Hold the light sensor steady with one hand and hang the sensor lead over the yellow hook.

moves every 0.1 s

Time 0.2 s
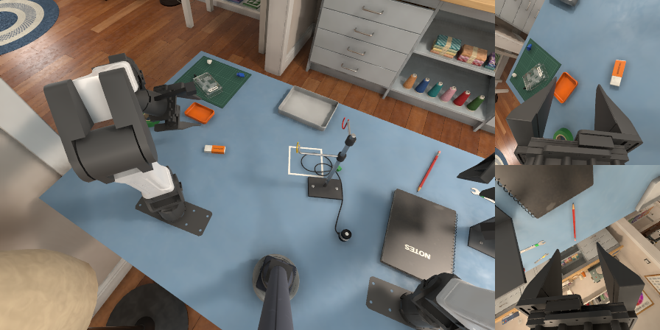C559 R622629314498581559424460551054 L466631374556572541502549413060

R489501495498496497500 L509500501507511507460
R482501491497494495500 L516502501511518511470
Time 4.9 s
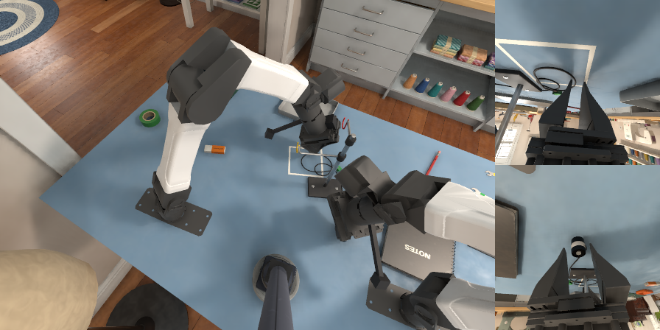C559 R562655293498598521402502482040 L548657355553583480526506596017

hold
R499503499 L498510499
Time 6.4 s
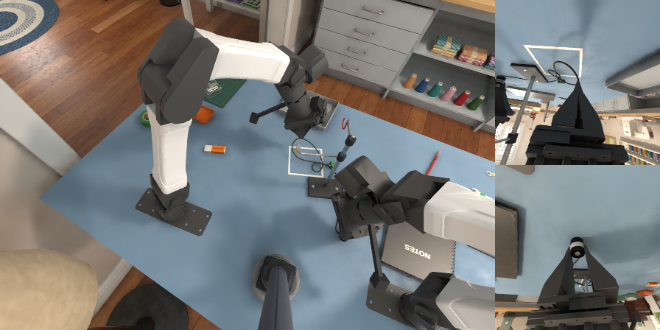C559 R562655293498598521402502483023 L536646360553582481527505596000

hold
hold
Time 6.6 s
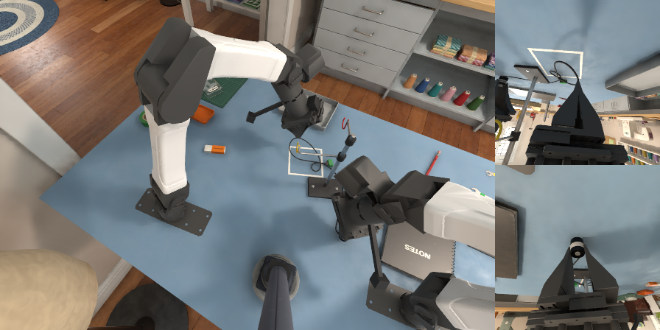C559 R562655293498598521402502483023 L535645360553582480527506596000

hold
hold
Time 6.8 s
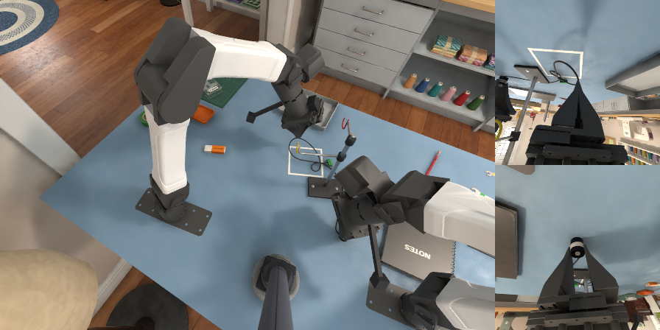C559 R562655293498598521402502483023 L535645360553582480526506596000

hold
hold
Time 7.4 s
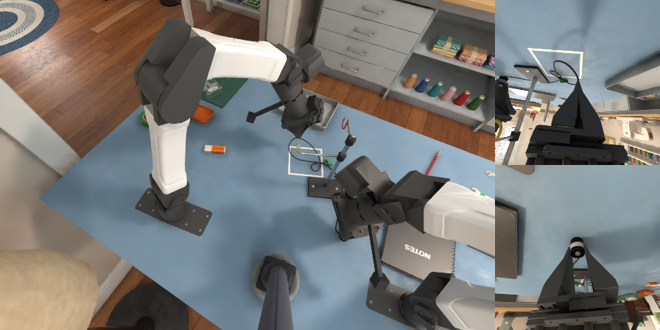C559 R562655293498598521402502483023 L535645360553582480526506596000

hold
hold
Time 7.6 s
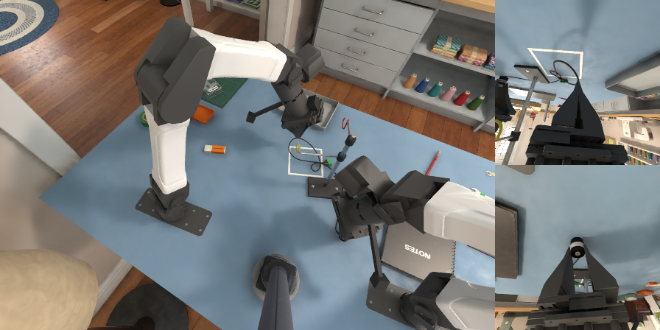C559 R562655293498598521402502483023 L535645360553582480526506596000

hold
hold
hold
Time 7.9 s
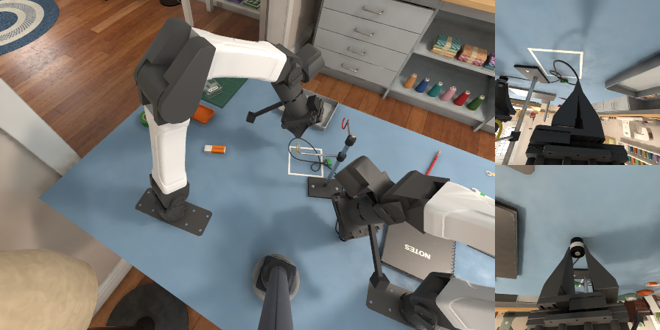C559 R562655293498598521402502483023 L535645360553582480526506596000

hold
hold
L499482498500498500500
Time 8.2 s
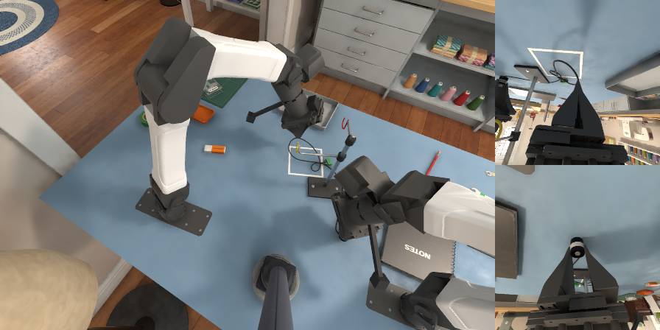C559 R562655293498598521402502483023 L535645360553582480527506596000

L500465496501496500500
L499450494501494499500
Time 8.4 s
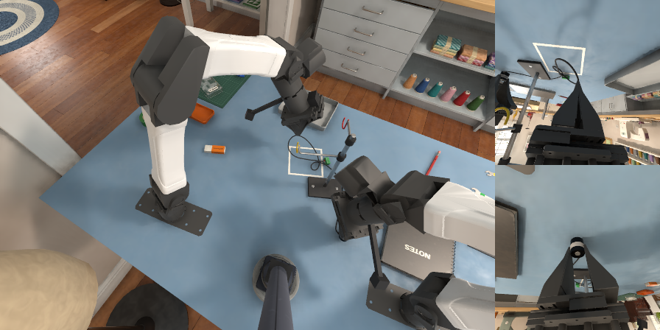C559 R562655293498598521402502483023 L534640359553583481523507597000

L497442490502493499500
L495441485501493499500
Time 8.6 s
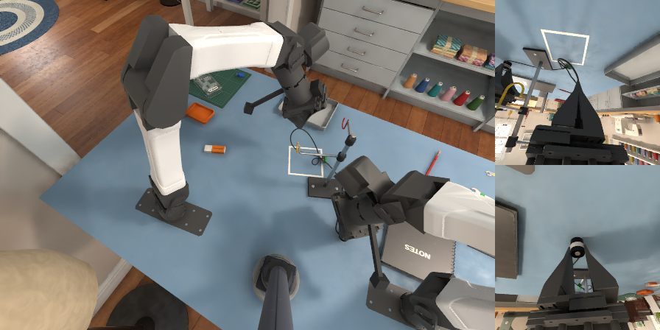C559 R562655293498598521402502483023 L534630357554583484519507598000

L494444482501494499500
L491459480500494499500
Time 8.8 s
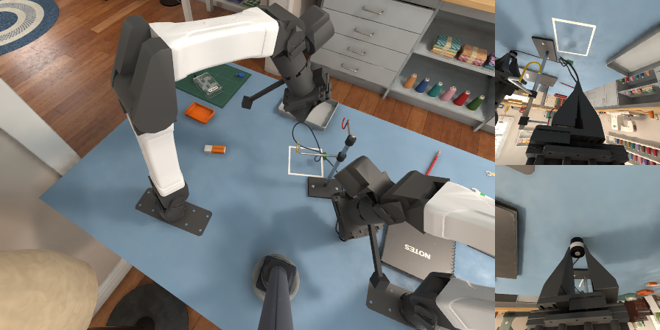C559 R562655293498598521402502483023 L533621354555582486515507599000

L488476477500494500500
L488487477500495500500
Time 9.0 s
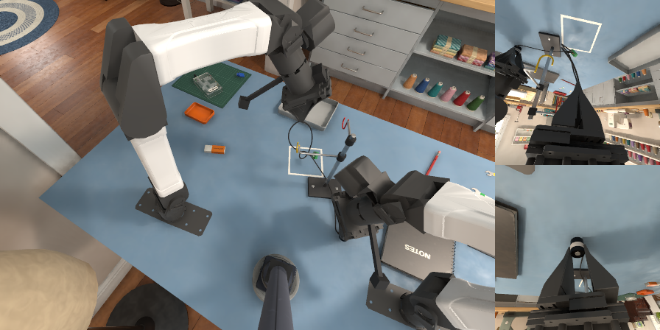C559 R562655293498598521402502483023 L531617350556582487512507599000

L488495479500497500500
L492499486500498500500
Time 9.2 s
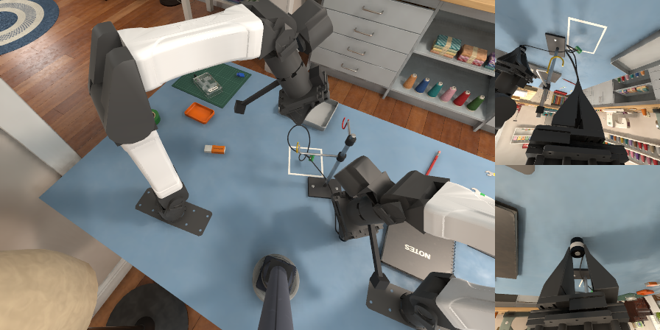C559 R562655293498598521402502483023 L529617347556582488511508599000

L496500493
hold
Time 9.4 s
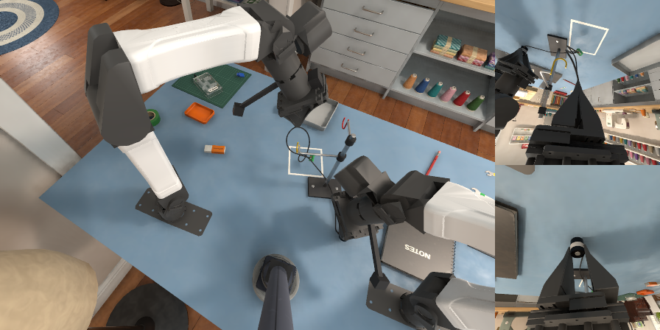C559 R562655293498598521402502483023 L529617345555582488510508599000

hold
hold
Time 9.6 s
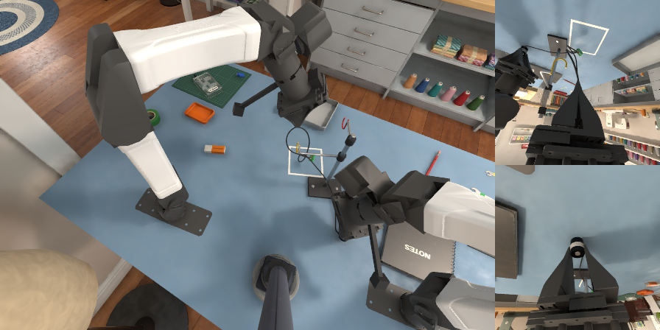C559 R562655293498598521402502483023 L529617345555582488510508599000

hold
hold
hold
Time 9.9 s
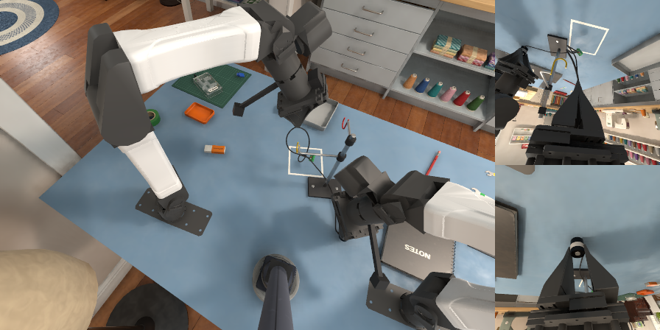C559 R562655293498598521402502483023 L529617345555582488510508599000

hold
hold
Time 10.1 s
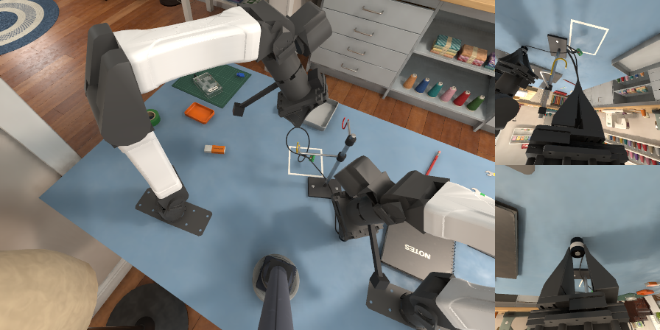C559 R562655293498598521402502483023 L529617345555582488510508599000

hold
hold
hold
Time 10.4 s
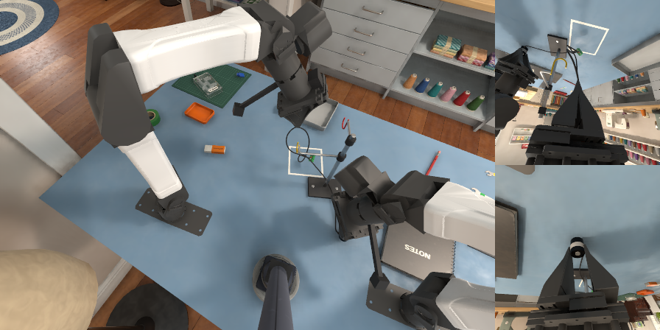C559 R562655293498598521402502483023 L529617345555582488510508599000

hold
hold
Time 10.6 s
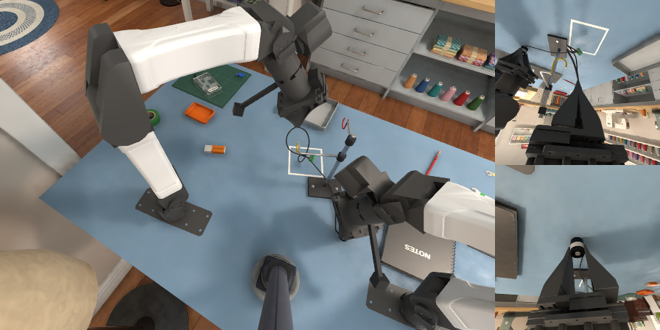C559 R562655293498598521402502483023 L529617345555582488510508599000

hold
hold
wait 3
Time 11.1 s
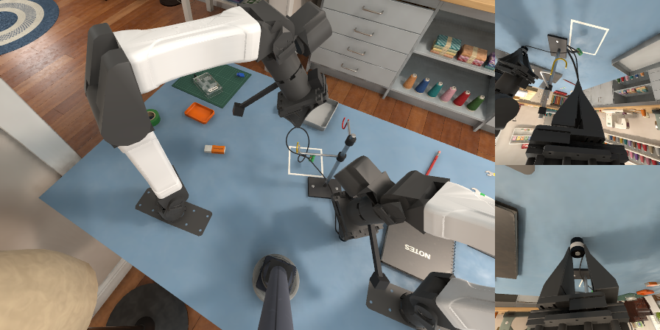C559 R562655293498598521402502483023 L529617345555582488510508599000

hold
hold
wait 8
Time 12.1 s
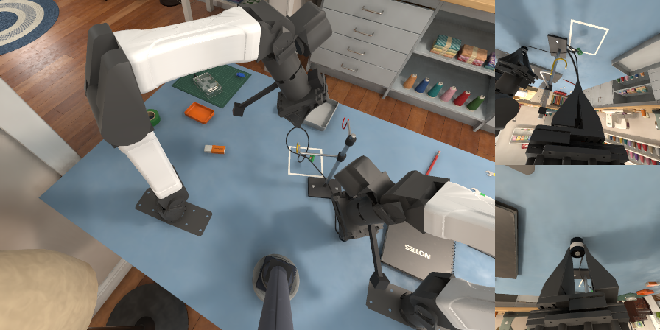C559 R562655293498598521402502483023 L529617345555582488510508599000

hold
hold
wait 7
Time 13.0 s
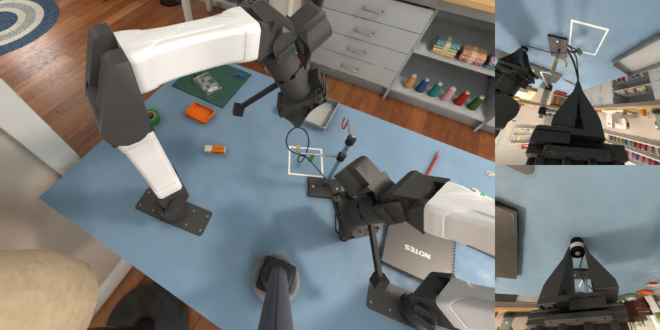C559 R562655293498598521402502483023 L529617345555582488510508599000

hold
hold
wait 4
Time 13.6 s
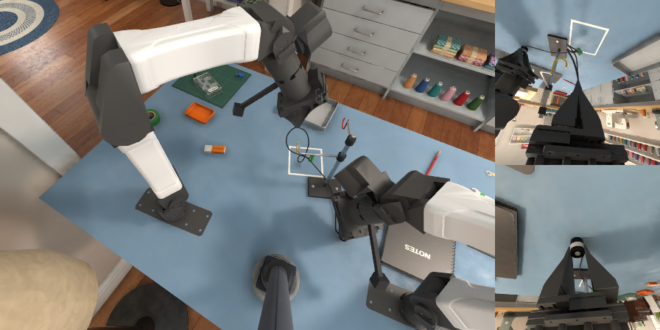C559 R562655293498598521402502483023 L529617345555582488510508599000

hold
hold
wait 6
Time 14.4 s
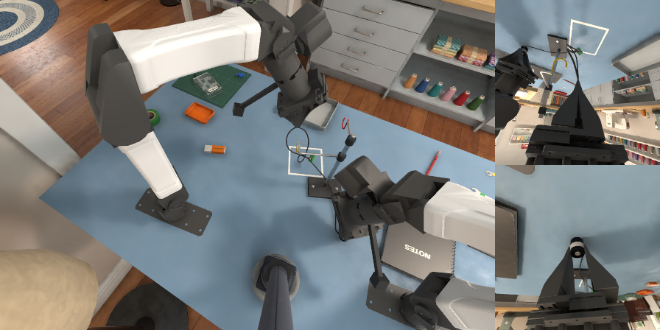C559 R562655293498598521402502483023 L529617345555582488510508599000

hold
hold
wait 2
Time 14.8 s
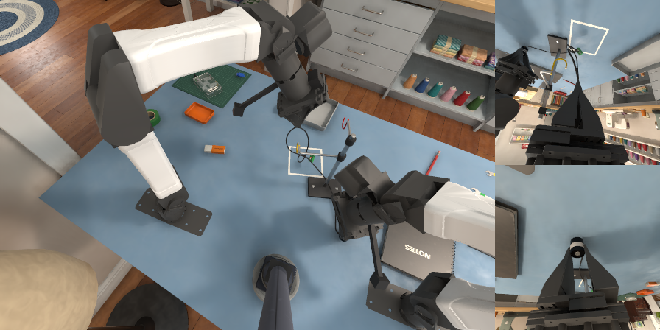C559 R562655293498598521402502483023 L529617345555582488510508599000

hold
hold
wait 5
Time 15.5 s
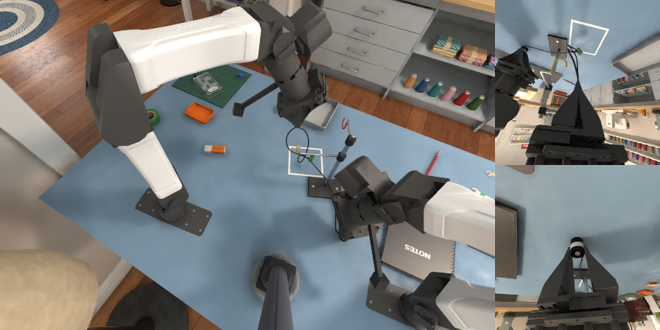C559 R562655293498598521402502483023 L529617345555582488510508599000

hold
hold
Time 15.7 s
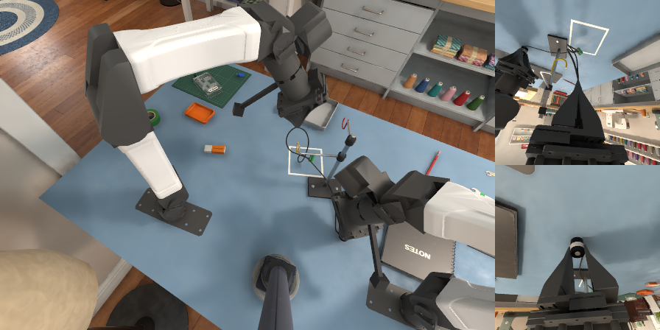C559 R562655293498598521402502483023 L529617345555582488510508599000

hold
hold
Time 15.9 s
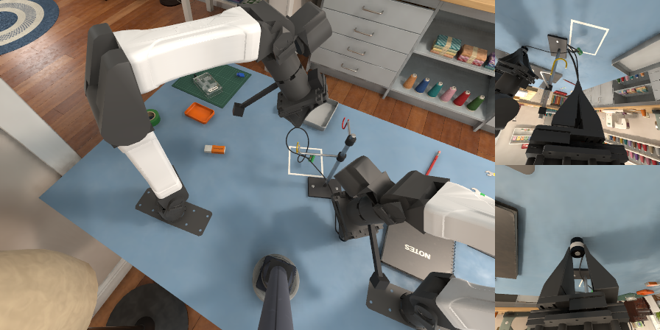C559 R562655293498598521402502483023 L529617345555582488510508599000

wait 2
L500498493
L500498487
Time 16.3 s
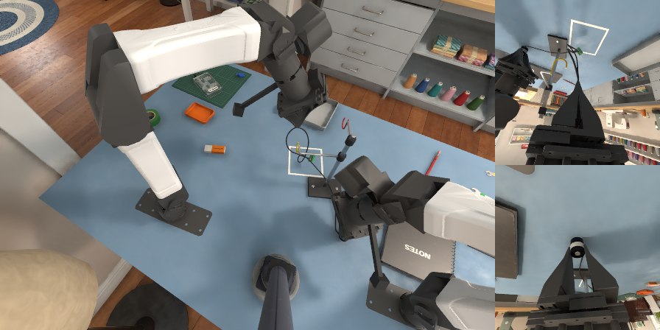C559 R562655293498598521402502483023 L529617345555582488510508599000

R500503499 L498499481
L495501480
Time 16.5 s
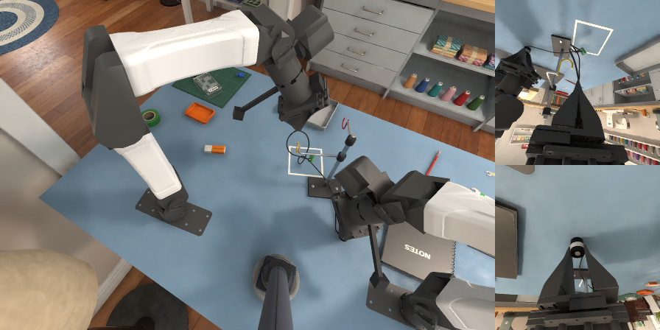C559 R562655293498598521402502483023 L529617342555582488510508599000

L492507485
L489512493501500498500
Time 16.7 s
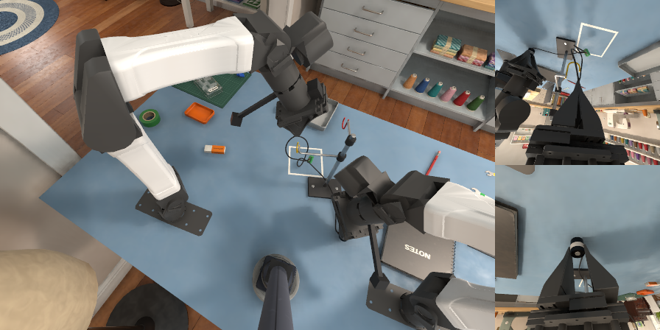C559 R562655293498598521402502483023 L527618338555582488510508599000

L488516498
L488517497
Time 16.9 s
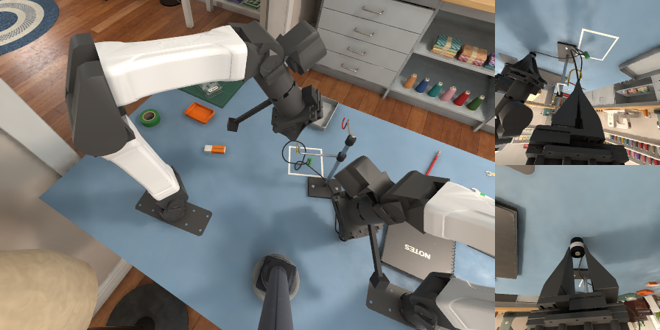C559 R562655293498598521402502483023 L525621338556582488510508599000

L487517499
L485516501
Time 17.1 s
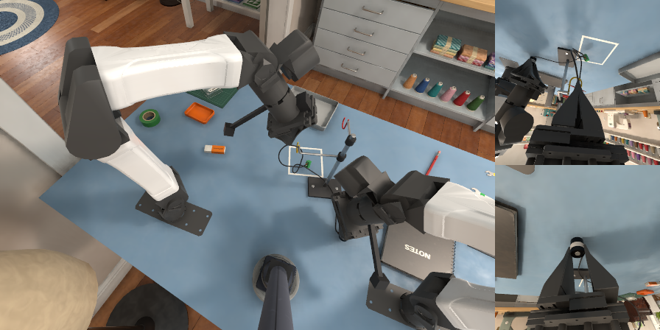C559 R562655293498598521402502483023 L523624337556582488510507599000

L486513502
L487511501
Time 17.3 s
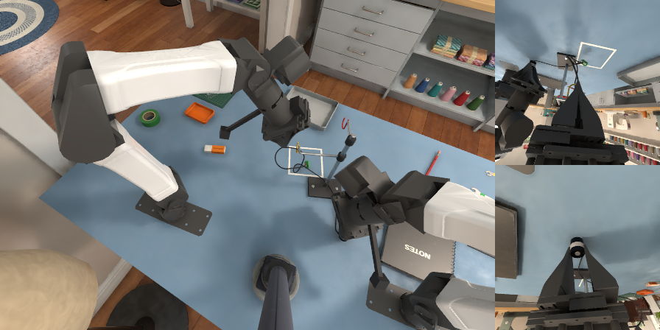C559 R562655293498598521402502483023 L520627338556582489510507599000

L491507501
hold
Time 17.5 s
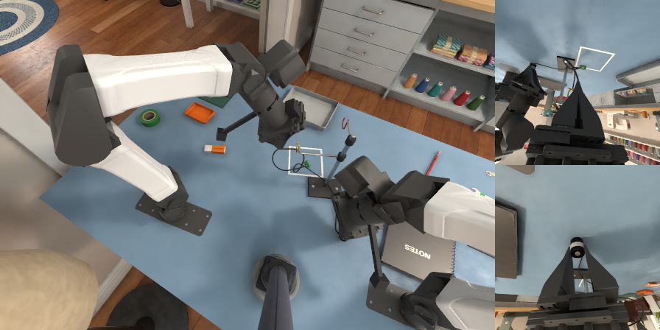C559 R562655293498598521402502483023 L519628338556582488510507599000

hold
hold
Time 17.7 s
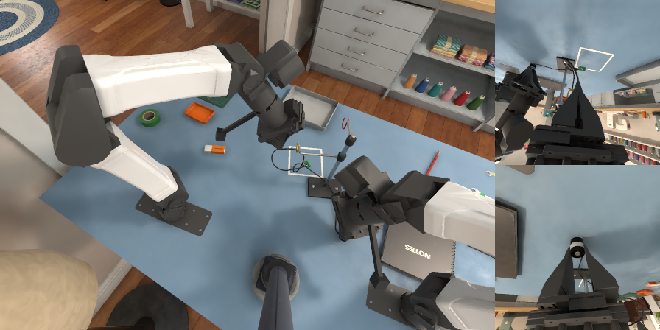C559 R562655293498598521402502483023 L518628338556582489510507599000

hold
hold
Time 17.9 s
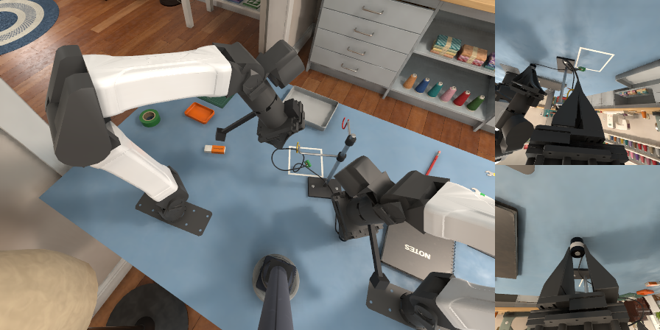C559 R562655293498598521402502483023 L518628338556582489510507599000

hold
hold
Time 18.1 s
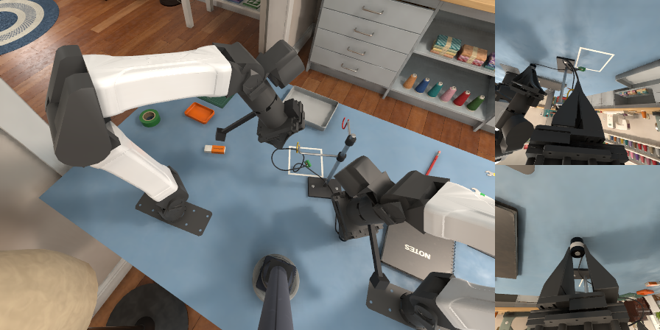C559 R562655293498598521402502483023 L518628338556582489510507599000

hold
hold
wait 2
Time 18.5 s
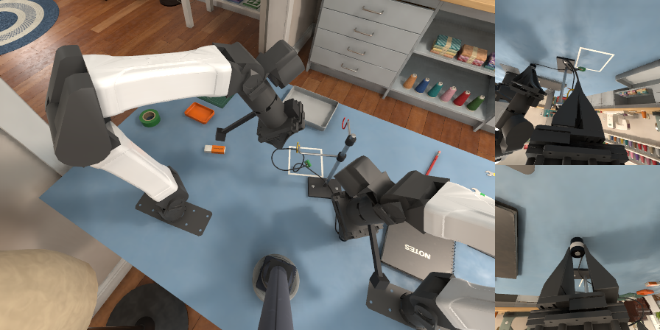C559 R562655293498598521402502483023 L518628338556582489510507599000

hold
hold
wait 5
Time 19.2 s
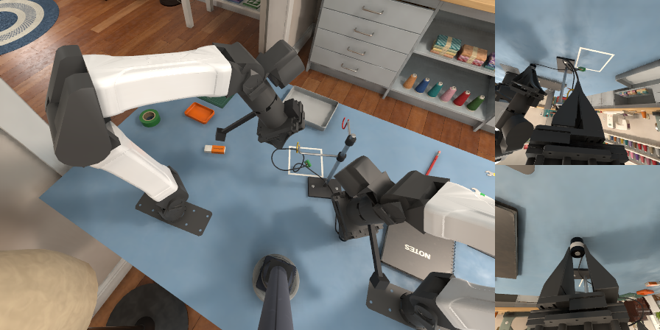C559 R562655293498598521402502483023 L518628338556582489510507599000

hold
hold
hold
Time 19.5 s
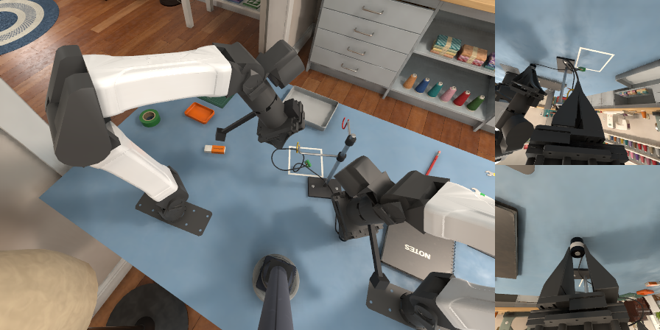C559 R562655293498598521402502483023 L518628338556582489510507599000

L498501500500500499520
hold
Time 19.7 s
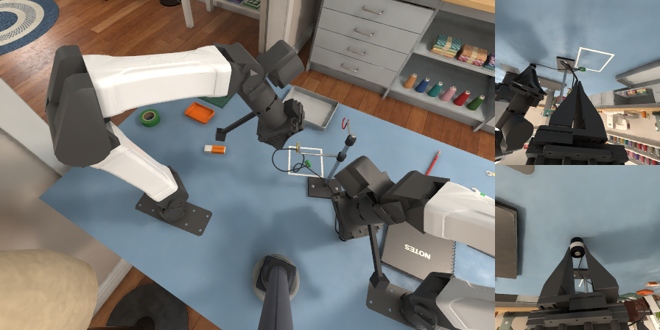C559 R562655293498598521402502483023 L518629338556582488510507599013

hold
hold
